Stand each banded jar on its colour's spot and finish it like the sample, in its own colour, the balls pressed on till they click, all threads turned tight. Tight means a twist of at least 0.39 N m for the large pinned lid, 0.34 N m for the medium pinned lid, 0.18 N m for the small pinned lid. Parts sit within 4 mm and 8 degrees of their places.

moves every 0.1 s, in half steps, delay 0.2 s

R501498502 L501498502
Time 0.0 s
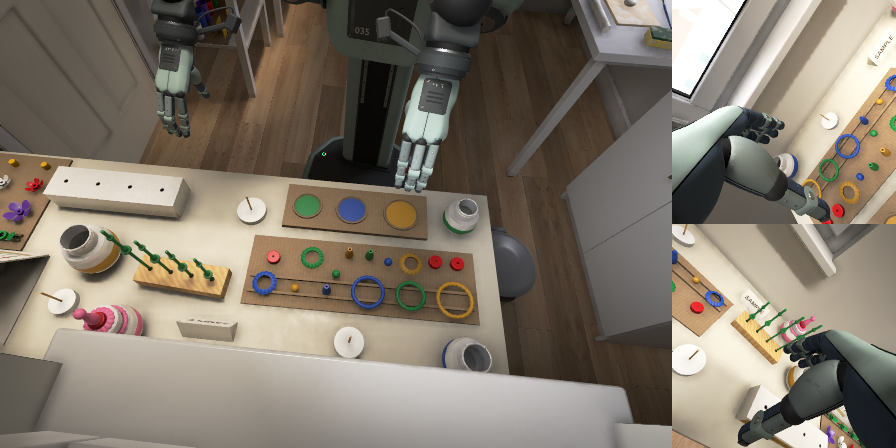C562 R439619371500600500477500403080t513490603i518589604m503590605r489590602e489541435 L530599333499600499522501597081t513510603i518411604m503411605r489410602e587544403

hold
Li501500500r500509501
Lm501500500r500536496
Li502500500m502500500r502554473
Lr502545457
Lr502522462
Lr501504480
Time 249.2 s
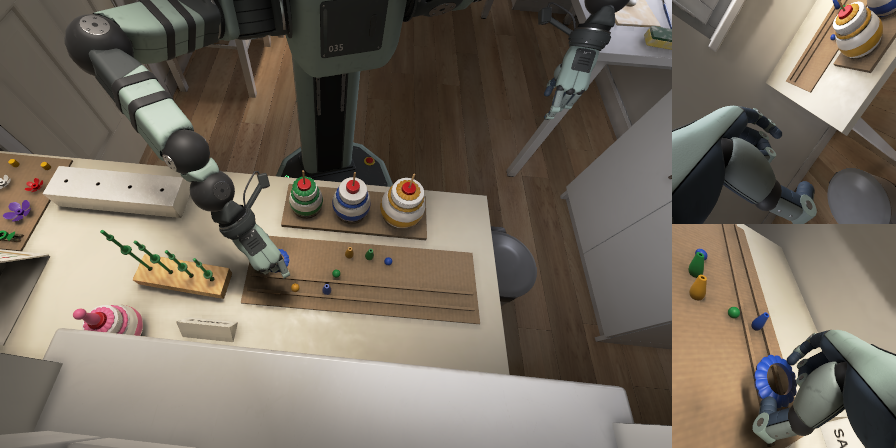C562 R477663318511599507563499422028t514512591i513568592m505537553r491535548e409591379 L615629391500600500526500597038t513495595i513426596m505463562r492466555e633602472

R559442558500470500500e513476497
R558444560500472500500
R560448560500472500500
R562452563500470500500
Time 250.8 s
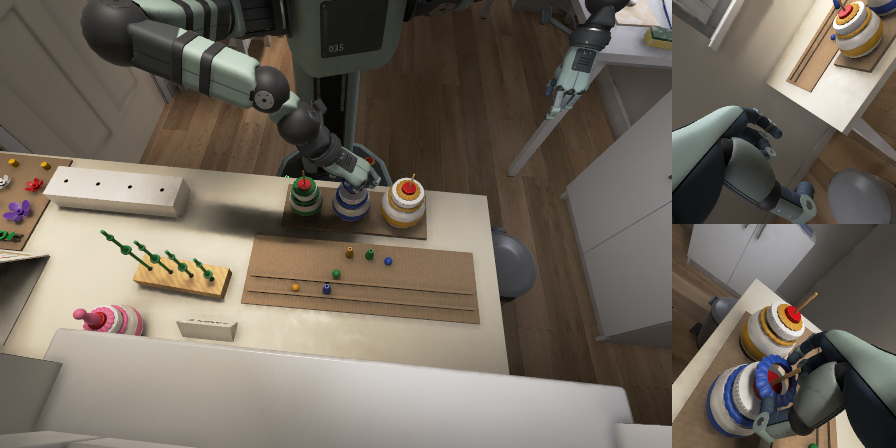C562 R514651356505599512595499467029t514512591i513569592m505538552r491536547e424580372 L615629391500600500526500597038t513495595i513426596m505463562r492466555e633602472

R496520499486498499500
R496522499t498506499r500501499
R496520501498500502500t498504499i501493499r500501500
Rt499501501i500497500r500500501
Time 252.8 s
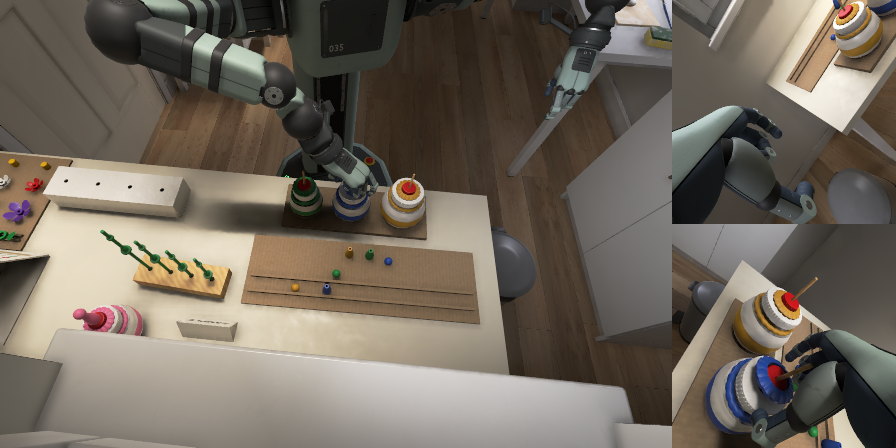C562 R514654355504600506588500452042t512502598i512577599m505537562r491534555e427579372 L615629391500600500526500597038t513495595i513426596m505463562r492466555e633601472

R498496502500536500500e526486495
R498496502500534500500
R498498502500534498500
R498496502500534498500
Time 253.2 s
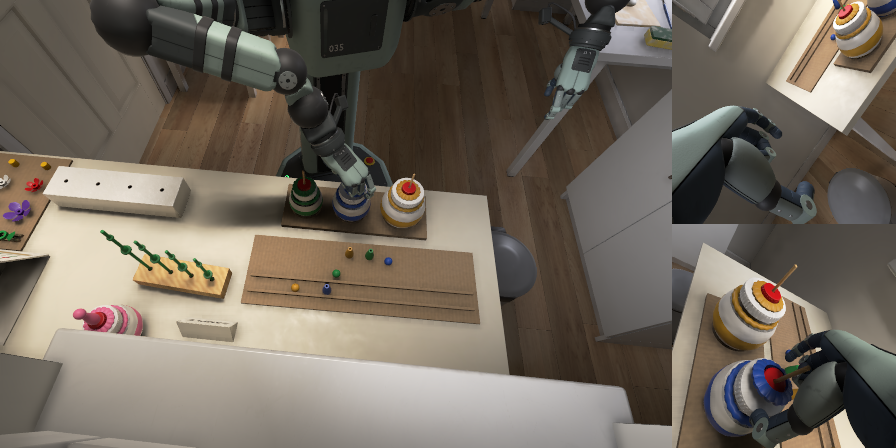C562 R514653355506600505571499430042t513502599i512577599m505537562r491534555e431575371 L615629391500600500526500597038t513495595i513426596m505463562r492466555e633602472

R498496502500534500500
R497498503500536500500
R498496502500536498500
R498496502500534498500
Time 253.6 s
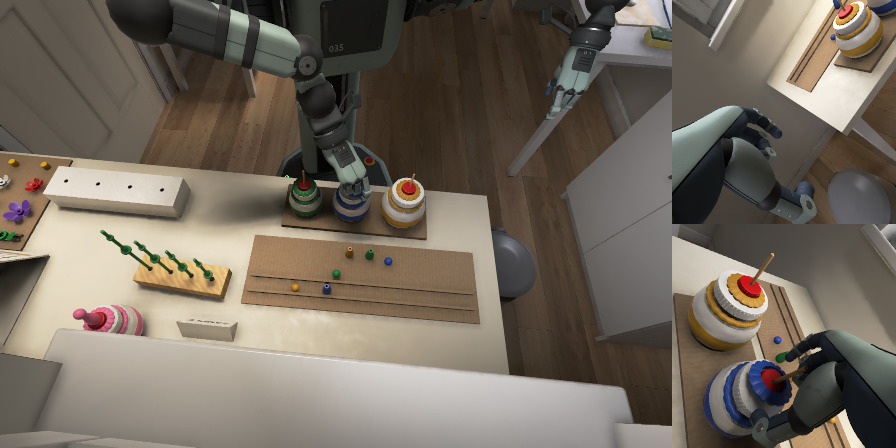C562 R514653355509600504551499414042t513502599i513577599m505537562r491534555e440570371 L615629391500600500526500597038t513495595i513426596m505463562r492466555e633602472

R498496502500534498500
R498496502500536498500
R498496502500536500500
R499496504500534500500
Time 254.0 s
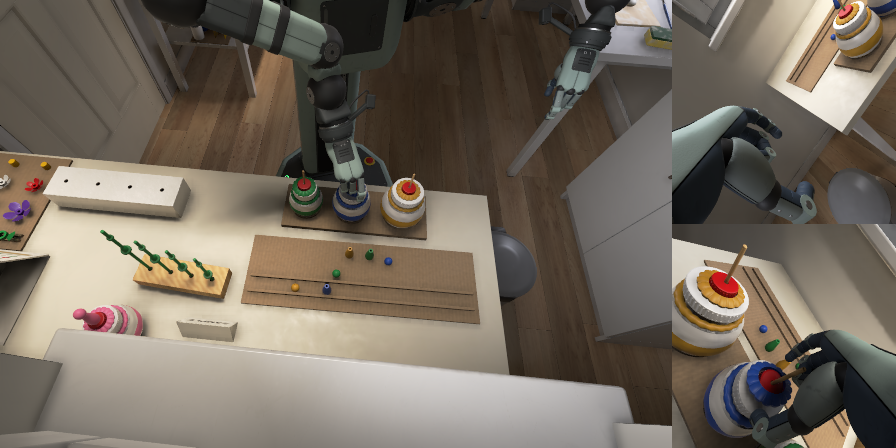C562 R514652356511599502526499404042t513502599i513577599m505537562r491534555e451564373 L615629391500600500526500597038t513495595i513426596m505463562r492466555e633601472

R499496504500534498500
R498496502498536498500e554480522
R498496502498536498500
R497496503500534498500e551482528
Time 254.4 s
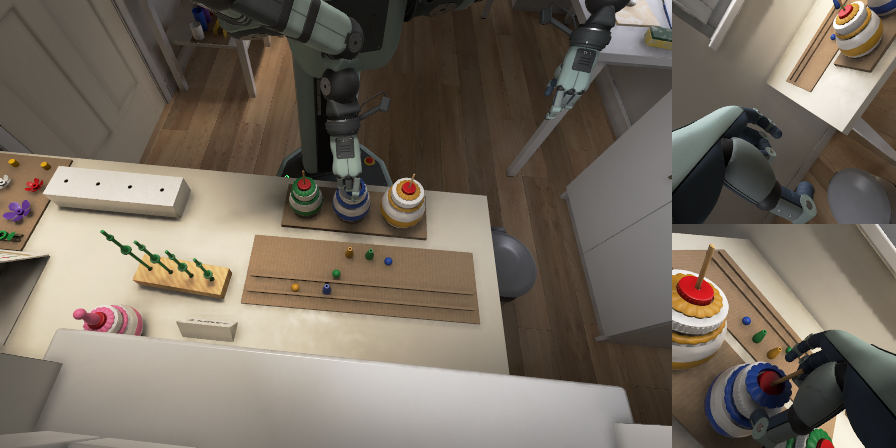C562 R515651356512599499500499400042t513502599i513577599m505537562r491534555e463560375 L615629391500600500526500597038t513495595i513426596m505463562r492466555e633601472

R498496502500534500500e551480530
R498496502498532500500
R498498502498520500500
R498500502
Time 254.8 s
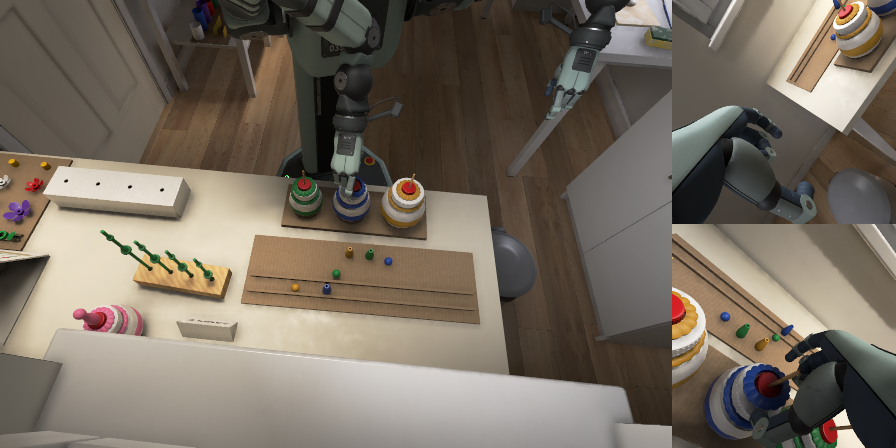C562 R515651356512599495473499404042t513502599i513577599m505537562r491534555e474556382 L615629391500600500526500597038t513495595i513426596m505463562r492466555e633601472

hold
hold
hold
hold
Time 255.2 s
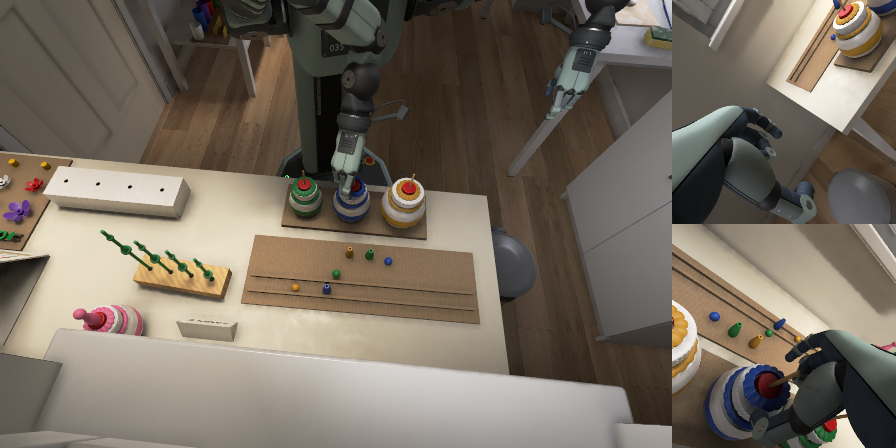C562 R515651356512599494464498407042t513502599i513577599m505537562r491534555e477556383 L615629391500600500526500597038t513495595i513426596m505463562r492466555e633601472

R502506502502508498500t500501499i500499499e516498510
R503514503503516497500e529498517
R503512503500512498500i500499499e525502510
R500508502e512504501
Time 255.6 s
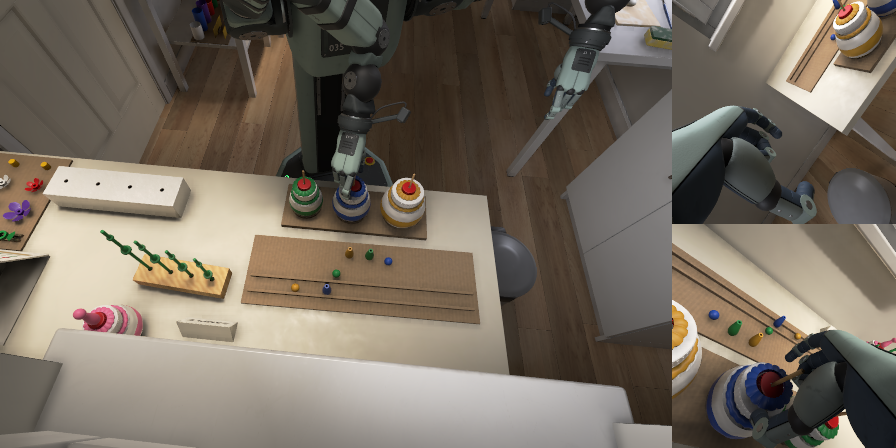C562 R515652356513599494460500408041t513503598i513576599m505537562r491534555e479555384 L615629391500600500526500597038t513495595i513426596m505463562r492466555e633601472

R498506500e505504497
R498506500t500501498i500498498e503504497
R498504502t500504494i500495494e502504498
R498504502t500504494i500495494e502504498
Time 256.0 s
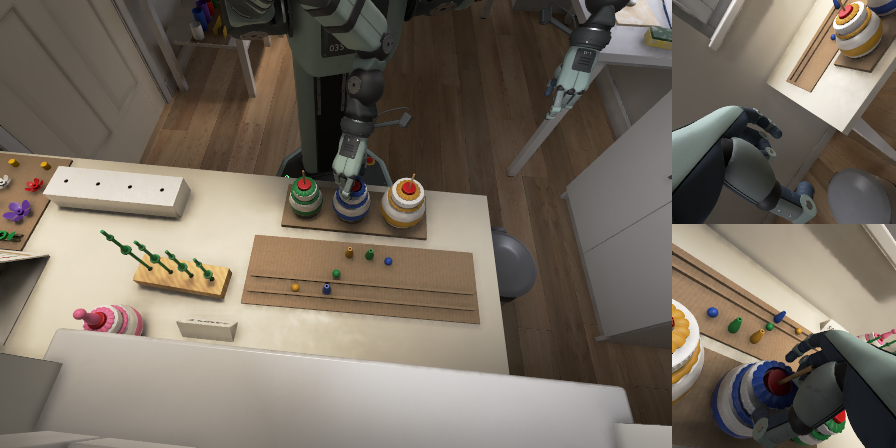C562 R516654356513599494457500410040t513503598i513575598m505537562r491534555e482556385 L615629391500600500526500597038t513495595i513426596m505463562r492466555e633601472

R498504502t500504495i500496495e503504497
R498504502t500505497i500496498e503502497
Rt501506499i501495500
Ri501495500
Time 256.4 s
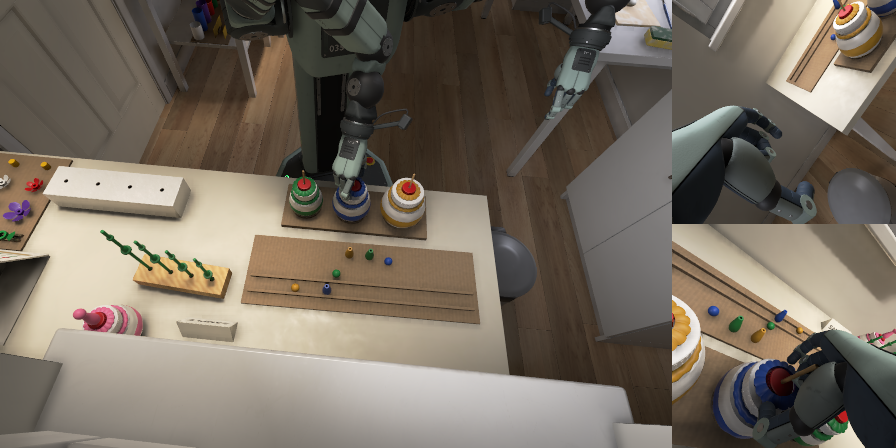C562 R516655356513599494457500410032t513508591i513569592m505537562r491534555e482557384 L615628391500600500526500597038t513495595i513426596m505463562r492466555e633601472

Rt501505500i501495500
Rt500504500i500495500
Ri500495500
Rt500502500i500495500
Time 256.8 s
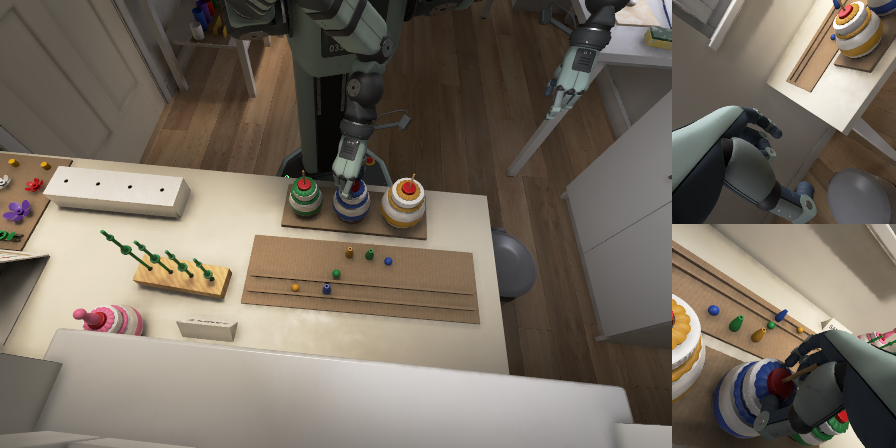C562 R515655356513599494457500410023t514514591i514563592m505537562r491534555e483557384 L615629391500600500526500597038t513495595i513426596m505463562r492466555e633601472

Ri500495500
Rt501502500i501495500
Rt500504500i500499500
Rt501504500i500501500
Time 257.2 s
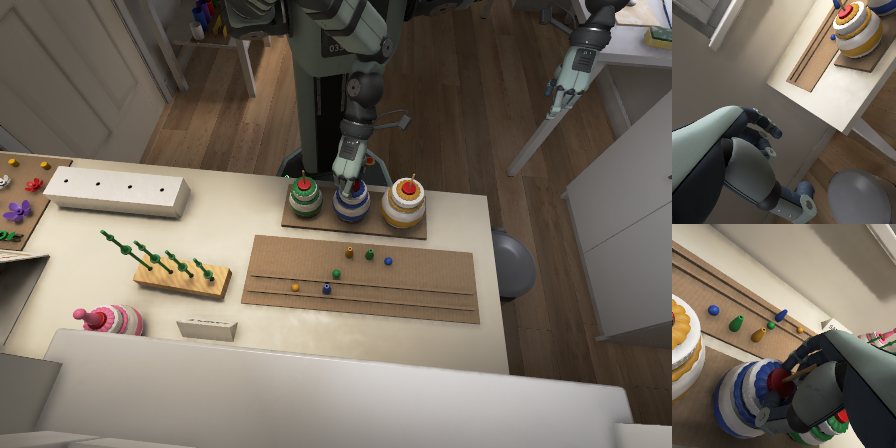C562 R515655356513599494457500410017t514517591i514558592m505537562r491534555e483557384 L615629391500600500526500597038t513495595i513426596m505463562r492466555e633601472

Rt500499500i499505500
Rt499494500i499508499
R500498502t498490500i499511499
Rt498491500
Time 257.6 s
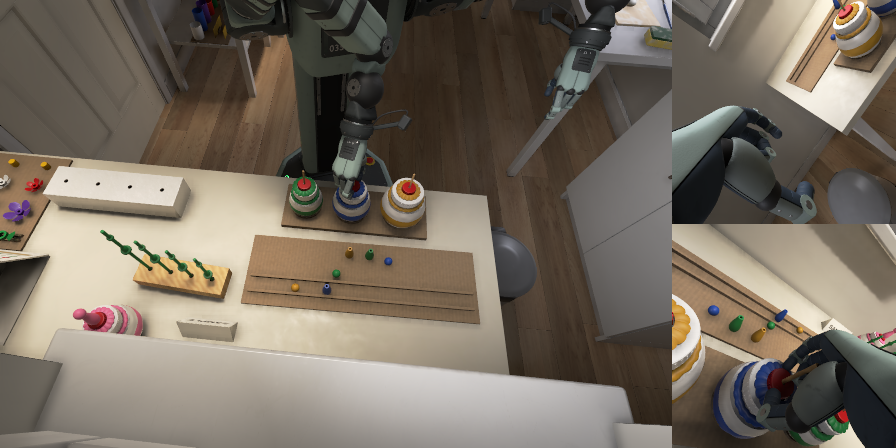C562 R515655356513599494457500410016t514519591i514560592m505537562r491534555e483557384 L615629391500600500526500597038t513495595i513426596m505463562r492466555e633601472

R498498502t499495500
Rt500498500
hold
Ri500500501
hold
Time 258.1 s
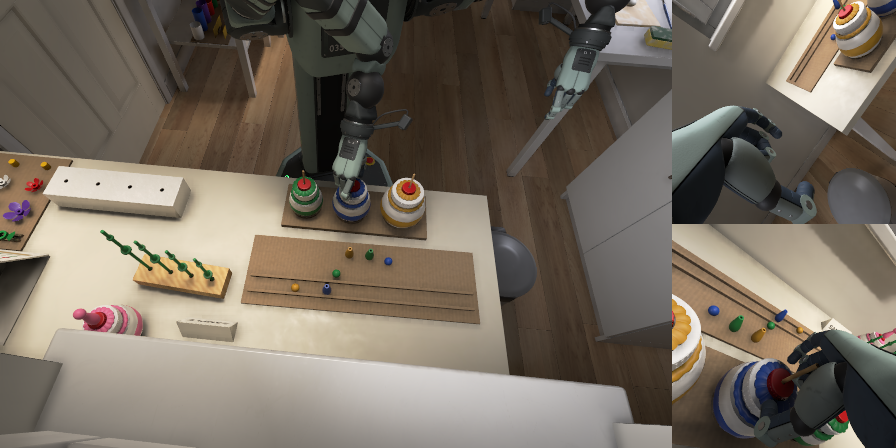C562 R516655356513599494457500410031t512510591i513570592m505537563r491534555e483557384 L615629391500600500526500597038t513495595i513426596m505463562r492466555e633601472

Ri500499500
hold
R498492502
R498464502
R498436502
R498426502
R500434502
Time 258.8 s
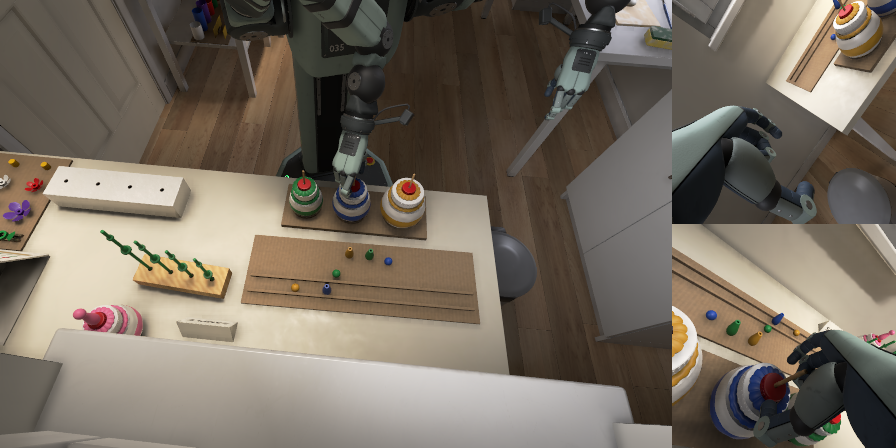C562 R516650356513599494457500410030t512510591i513569591m505537563r491534555e481555386 L615629391500600500526500597038t513495595i513426596m505463562r492466555e633601472

R500462502
hold
hold
hold
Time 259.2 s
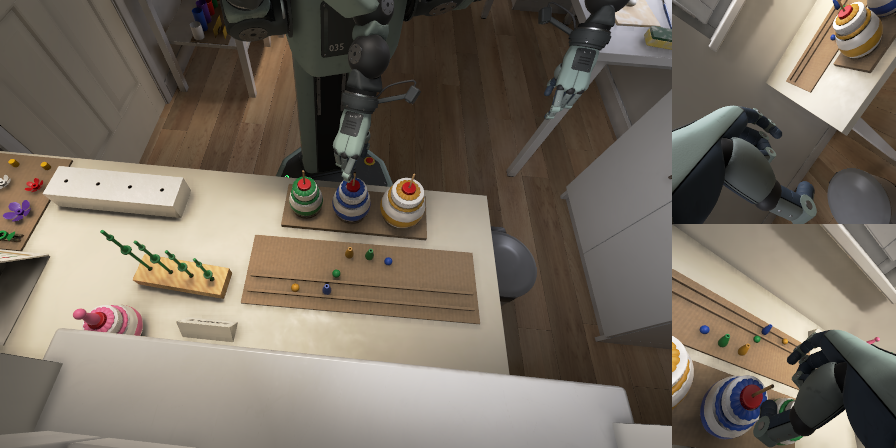C562 R516639356513599494457500410030t512510591i513569591m505537563r491534555e474548392 L615629391500600500526500597038t513495595i513426596m505463562r492466555e633601472

R498498502
hold
Rt501499501i500501502m500500501
Rt501496507i501506509m500501511
Rt501490512i502514513m499509529
Rt499484511i505517510m499535539
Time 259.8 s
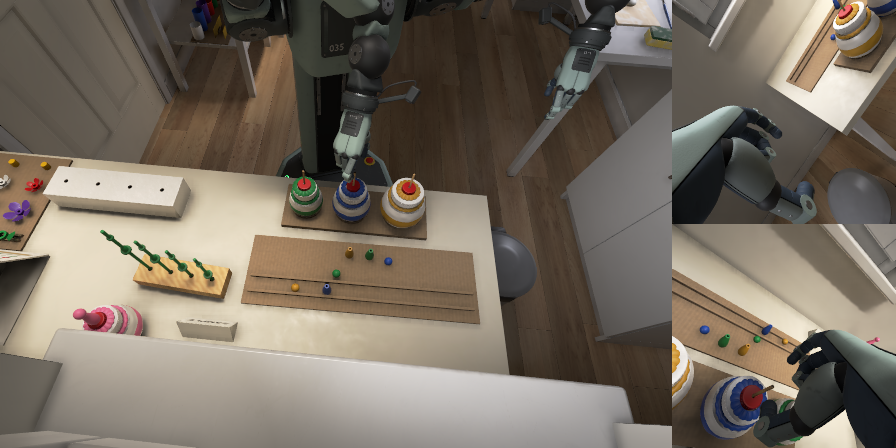C562 R516639356513599494457500410031t513510591i513569592m505537563r491534555e474548392 L615629391500600500526500597038t513495595i513426596m505463562r492466555e633601472

Rt501485506i506510505m500545531
Rt500490501m501540514
Rt500495499i503502500m501524502
Rm501512499
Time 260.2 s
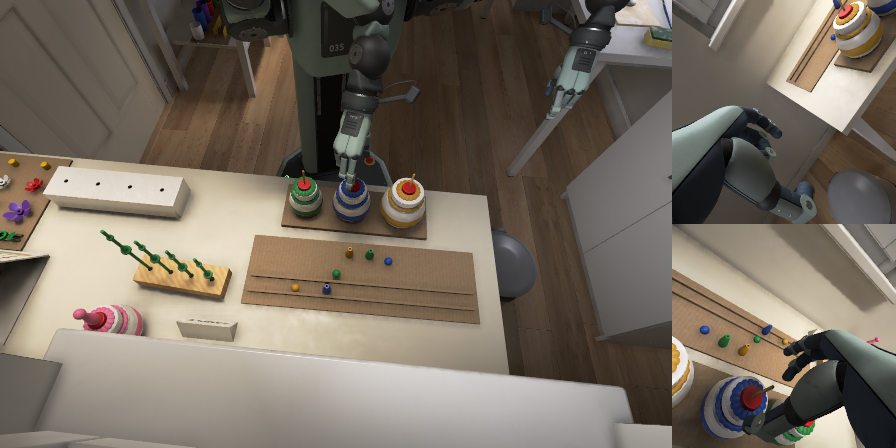C562 R516639356513599494457500410069t513494604i517588604m504564603r491534555e474548392 L615629391500600500526500597038t513495595i513426596m505463562r492466555e633601472

hold
hold
Rm500501500
R500498492502494500500t499509502i500496501m500495501
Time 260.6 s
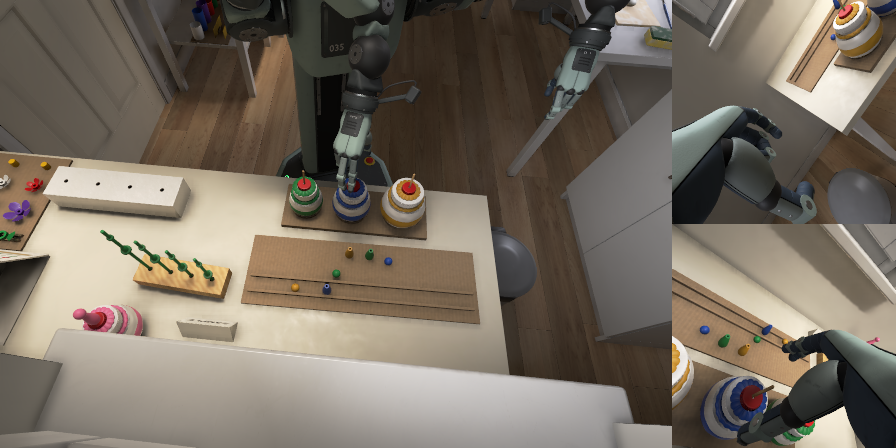C562 R516639356513599494457500410080t513489603i520588605m505589605r491534555e474548392 L615629391500600500526500597038t513495595i513426596m505463562r492466555e633601472

R506492473502484500500t499512502i500493501m500492501
R509496459502476502500t500514501i500490500m500489500
R510508457501470504500t500512500i500493499m500489500
R511516457501464504500t500509499m500489499
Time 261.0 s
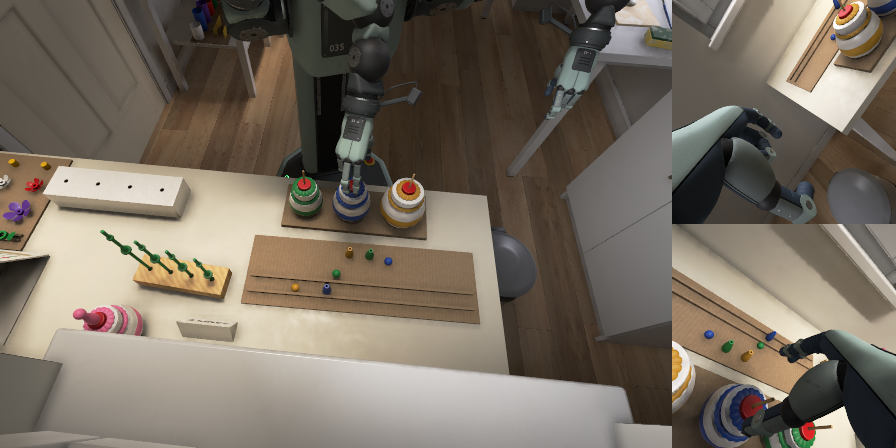C562 R517638352512599496465500406072t512498605i520581607m505584606r491534555e473548391 L615629391500600500526500597038t513495595i513426596m505463562r492466555e633601472

R511522461499464504500t500509500i500496499m500489500
R508528465499464504500t500507500i500493500m500489500
R507530467499464504500t500506500i500490500m500493500
R507532467499464504500i500489500m500495500
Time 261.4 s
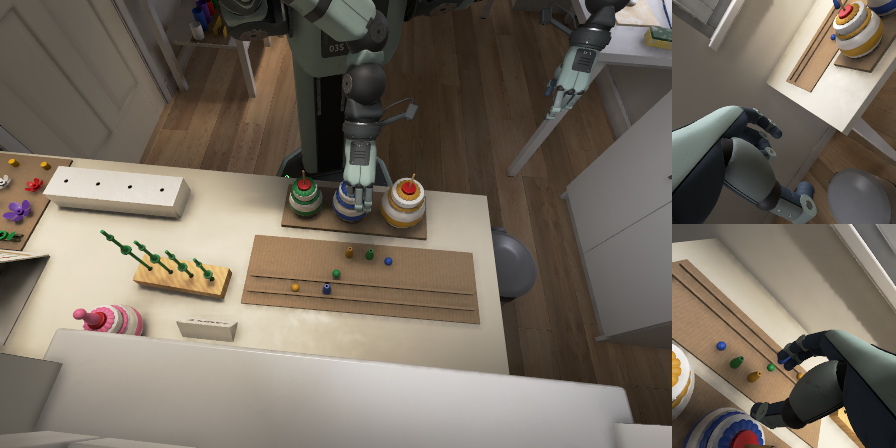C562 R520642343509600499490500400049t513510604i520574605m505570605r491534555e469552385 L615629391500600500526500597038t513495595i513426596m505463562r492466555e633601472

R507534469499464504500t500503500i500495500m500496500e483534466
R506536471497464503500t500503500i500496500e483534466
R506536473497464503500t500504500e484534470
R508536475497464503500t500499500
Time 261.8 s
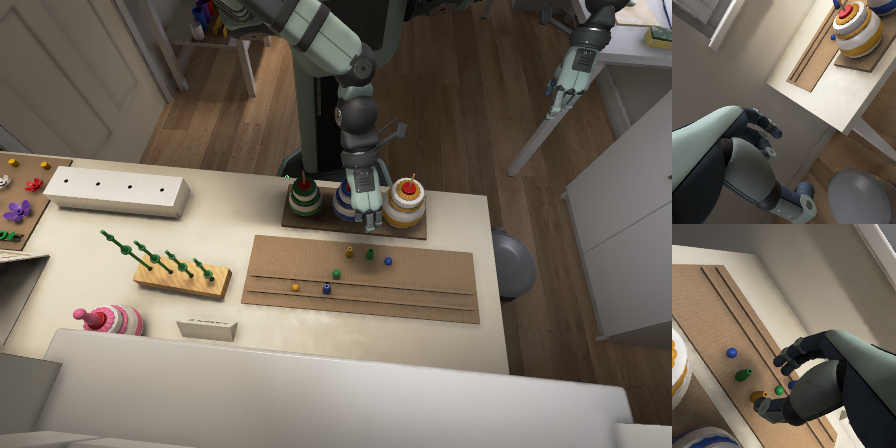C562 R522649336505600501515500401036t513514604i520564605m505563605r491534555e465558378 L615629391500600500526500597038t513495595i513426596m505463562r492466555e633601472

R506538475497464503500t500501500i500499500m500499500
R505538477497468503500m500501500
R505538477497476503500t500501500m500501500
R504530482500486502500
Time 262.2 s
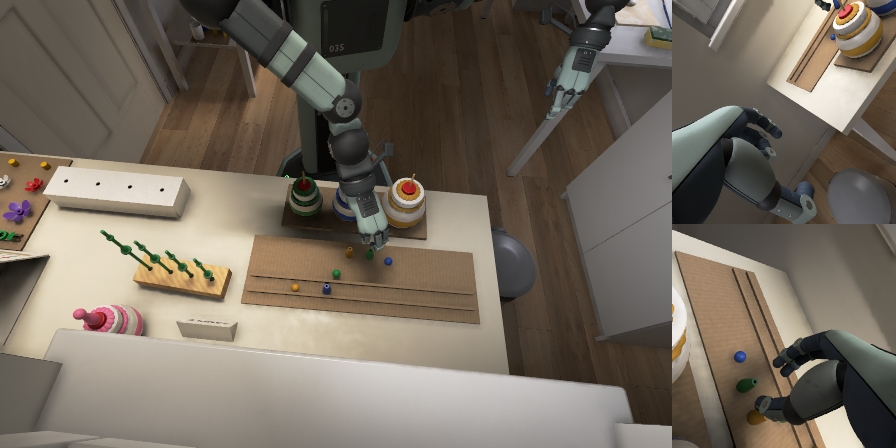C562 R524659329501600500544499410033t513516604i520562605m505561605r491534555e462565372 L615629391500600500526500597038t513495595i513426596m505463562r492466555e633601472

R501514494500494500500
Rm500499500
hold
hold
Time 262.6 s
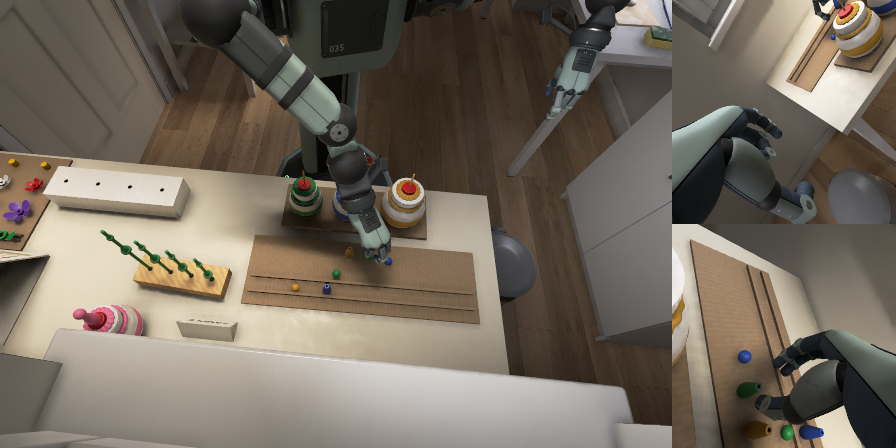C562 R525664326500600499552499415032t513517604i520562605m505562605r491534555e462570369 L615629391500600500526500597038t513495595i513426596m505463562r492466555e633601472

R498520502
R500540502498500498500
R500546502
R498544502
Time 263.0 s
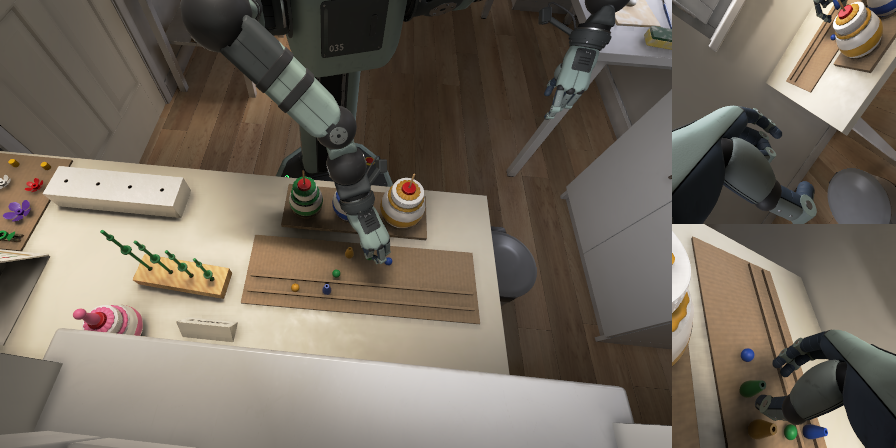C562 R525667326500600499552499415032t513517604i520562605m505561605r491534555e463571368 L615629391500600500526500597038t513495595i513426596m505463562r492466555e633601472

R497534503
R497522503
R498510502
hold
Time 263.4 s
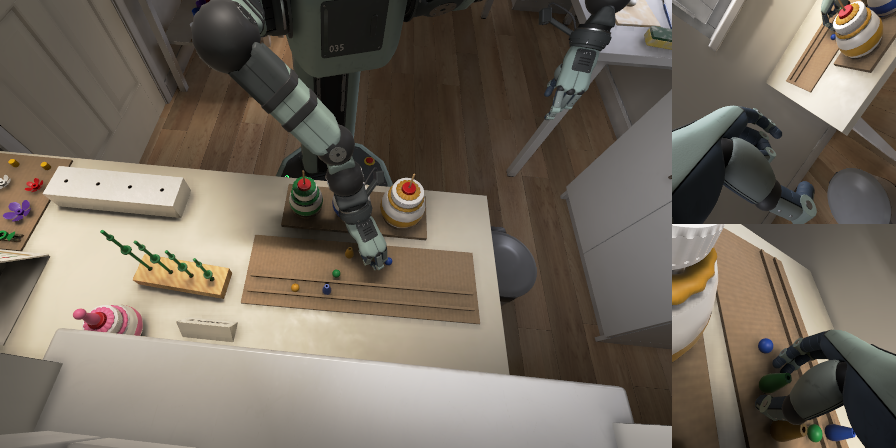C562 R525676326501600499552498415032t513517604i520562605m505561605r491534555e465577365 L615629391500600500526500597038t513495595i513426596m505463562r492466555e633601472

hold
Rt500502500i500498500m500498500
Rt500505500i500495500m500495500
Ri500495500m500495500
Rt500505500i500495500m500495500
Rt500504500i500494500m500495500
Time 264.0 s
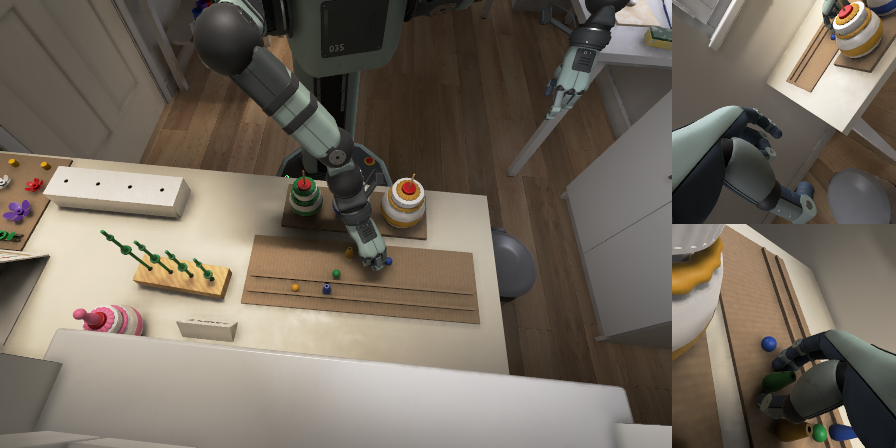C562 R525677326501600499552498415026t513519604i520559605m505558605r491534555e465578365 L615629391500600500526500597038t513495595i513426596m505463562r492466555e633602472

Rt500504500i500495500m500495500
Rt500504500i500494500m500495500
Rt500504500i500494500m500495500
Rt500499500i500494500m500499500
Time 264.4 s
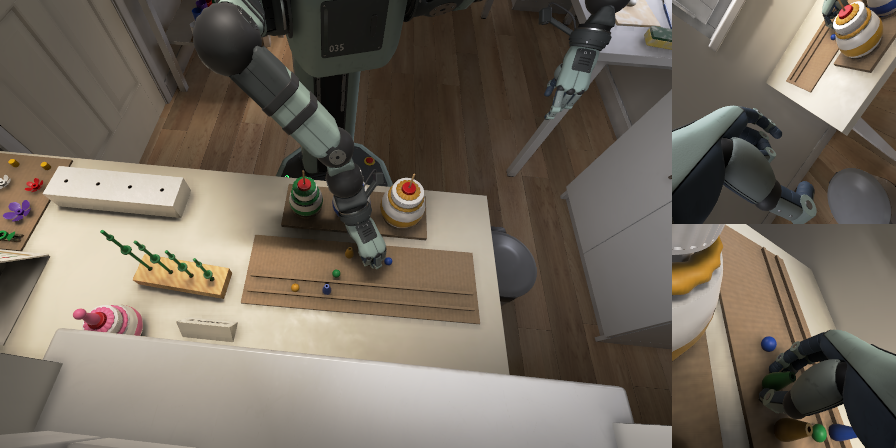C562 R525677326501600499552498415016t513524605i520552606m505553605r491534555e465578365 L615629391500600500526500597038t513495595i513426596m505463562r492466555e633601472

Rt500504499i500498499m500498499
Rt501510497i499498498m500497498r500500498
Rt501513496i499498498m500496498
Rt501509498m500497499r500500497
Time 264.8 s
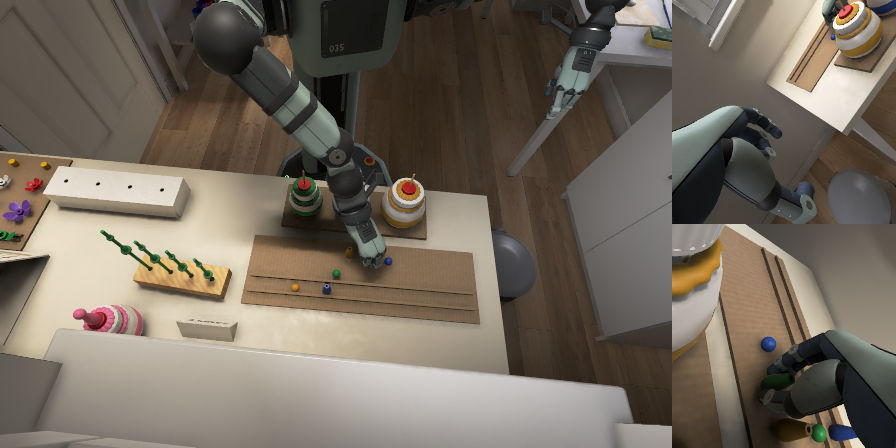C562 R525677326501600499552498415014t512524605i520549606m505551605r491534555e465578365 L615629391500600500526500597038t513495595i513426596m505463562r492466555e633601472

Rt501508498i499495499m500495498
Rr500500498
Rt501509498r500500498
Rr500500498
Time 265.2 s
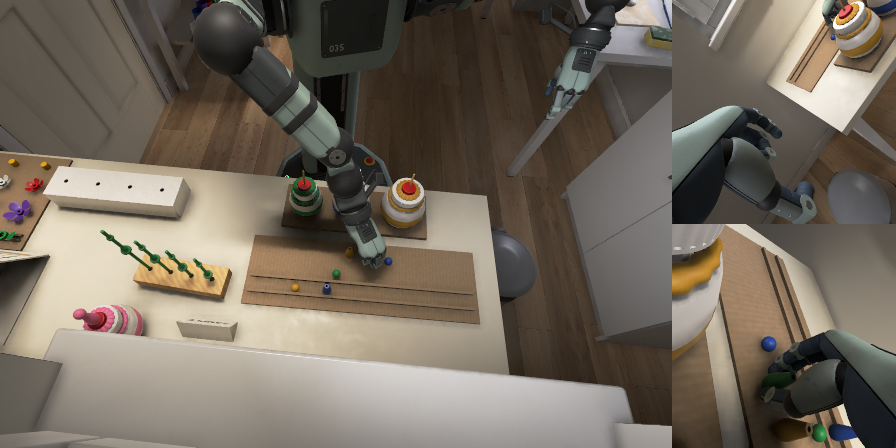C562 R525677326501600499552498415012t513526604i520550605m506551605r491534552e465578365 L615629391500600500526500597038t513495595i513426596m505463562r492466555e633601472

R498494502r500500498
R493472505t501510497r500501498
R488448510500496500500i499495498r500501498
R480438518500482500500r500501498
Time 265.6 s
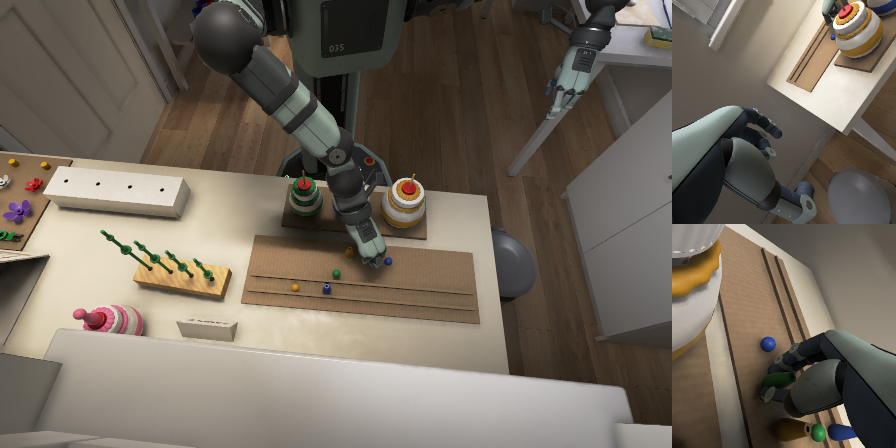C562 R524676326501600499552498415012t513525605i520550606m506551605r491534550e465578365 L615629391500600500526500597038t513495595i513426596m505463562r492466555e633601472

R472440525500470500500t501510497m499494498r500501498e436464519
R467444528500466500500t501511497
R464446531500466500500r500501499
R464448533500466500500i499494498
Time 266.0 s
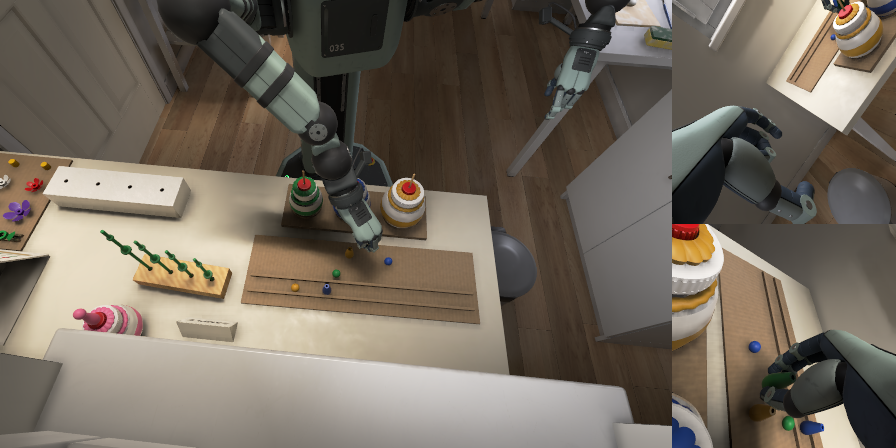C562 R520663330501600498565498424012t513526604i520550605m505551605r491536547e455569369 L615629391500600500526500597038t513495595i513426596m505463562r492466555e633601472

R462450535500466500500
R459452536500466500500
R457456536500466500500
R457460538502464500500
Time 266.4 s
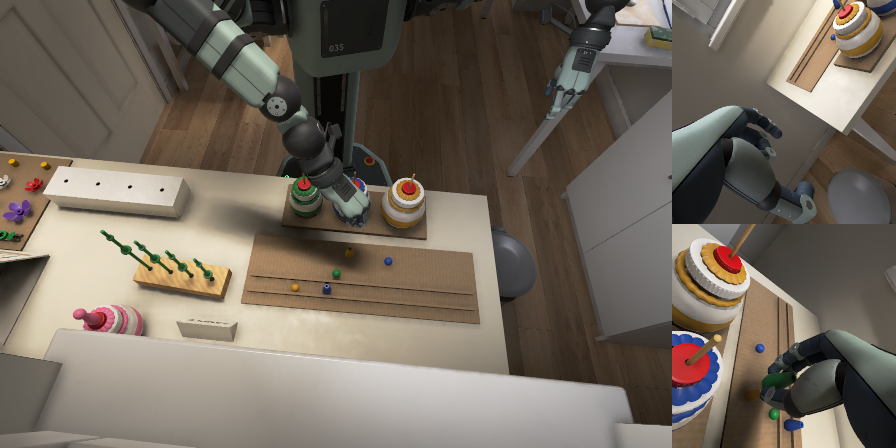C562 R512651337501600498583498444012t513526604i520550605m505550605r491536547e440563376 L615629391500600500526500597038t513495595i513426596m505463562r492466555e633601472

R454464539502464500500
R454464541500466498500
R452468543500466500500
R449474544500466500500e449508536
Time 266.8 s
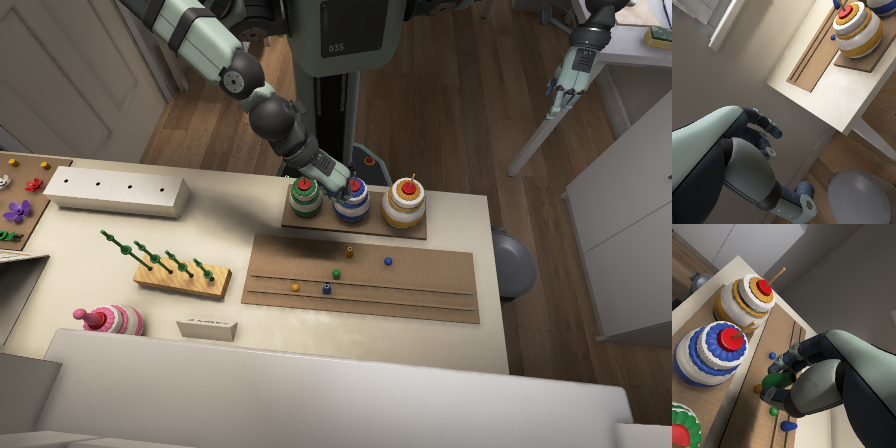C562 R502643346501600498595498468012t513526604i520550605m505550605r491536547e427560384 L615629391500600500526500597038t513495595i513426596m505463562r492466555e633601472

R452478543500468500500e449512534
R454486539502478500500
R462492533502488500500
R477496520
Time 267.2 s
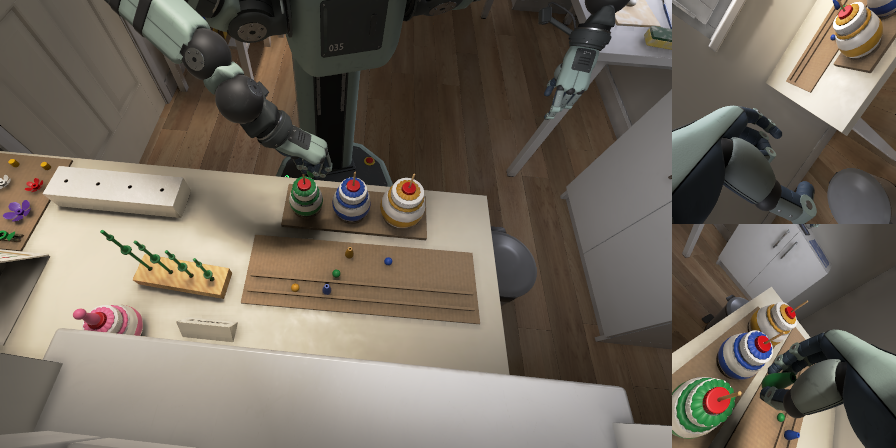C562 R492637355502600498600498492012t513526604i520550605m505550605r491536547e414562393 L615628391500600500526500597038t513495595i513426596m505463562r492466555e633601472

hold
hold
hold
hold
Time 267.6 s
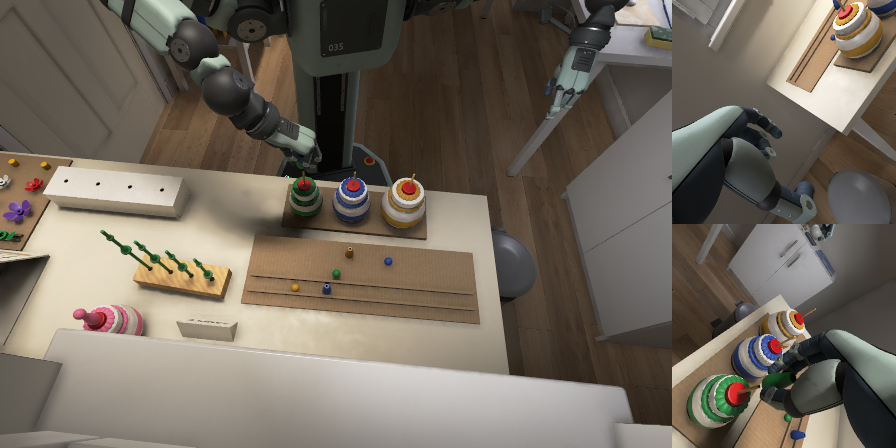C562 R488637358502600499600498495012t513526604i520550605m505550605r491536547e409563397 L615629391500600500526500597038t513495595i513426596m505463562r492466555e633601472

R500510502500500502500
R502522502499500504500
R502520502
R500514502
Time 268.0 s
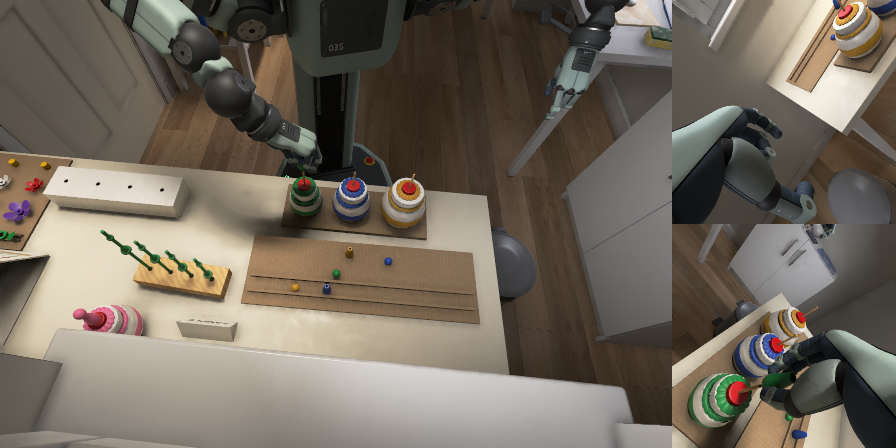C562 R488638358501600499600499495012t513526604i520550605m505550605r491536547e410563397 L615629391500600500526500597038t513495595i513426596m505463562r492466555e633601472

R500510502
R500508502t500512496
R498506502
R498502502
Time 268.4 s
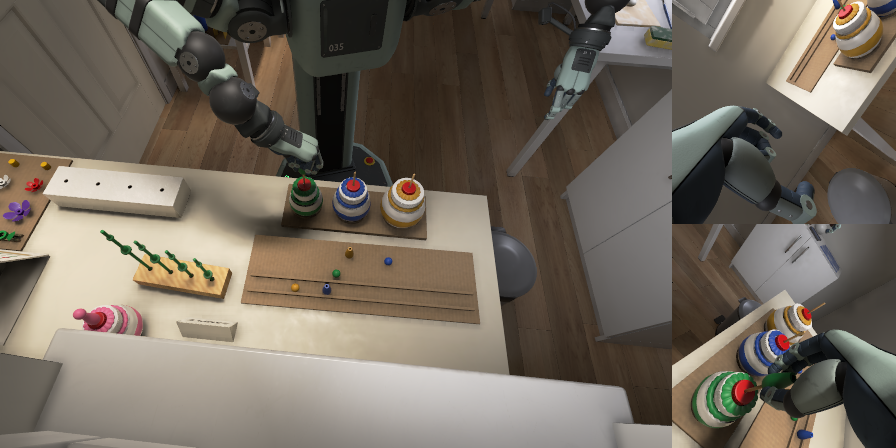C562 R488642358500600499600500495012t513526604i520550605m505550605r491536547e411563395 L615629391500600500526500597038t513495595i513426596m505463562r492466555e633601472

hold
hold
R500512502
R500528502
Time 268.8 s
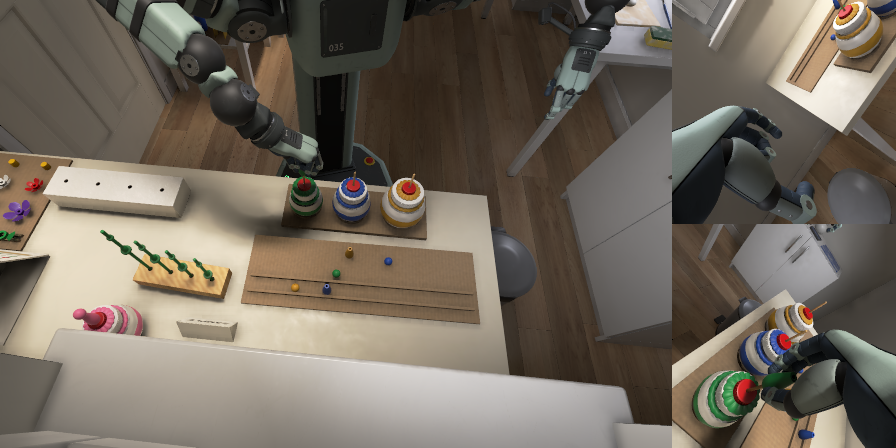C562 R488643358500600499600500495011t512526604i520550605m505551606r491536547e411564394 L615629391500600500526500597038t513495595i513426596m505463562r492466555e633601472

R498536502
R498536502
R498528502
R498518502t501508498i499496499m500495498
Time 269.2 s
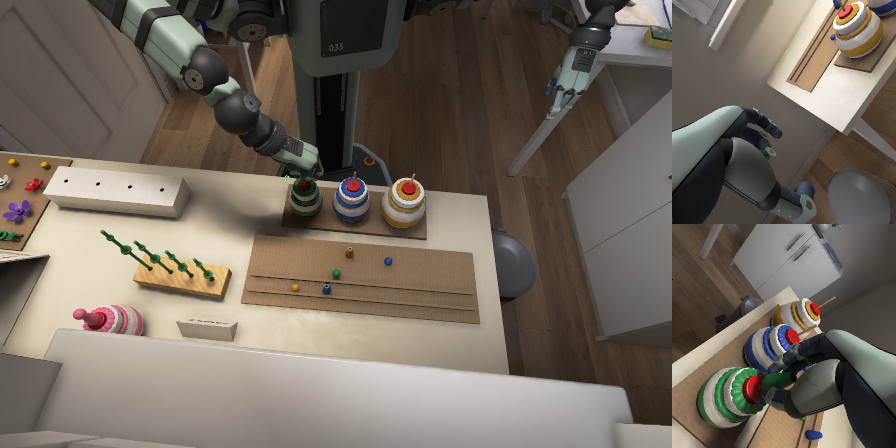C562 R488649358500600499600500495011t512526604i520550605m505551606r491536547e412565392 L615629391500600500526500597038t513495595i513426596m505463562r492466555e633601472

R500510502t500503499i500499499m500498499
Rt500499500i500501500m500501500
hold
R498498502i500501500m500501500
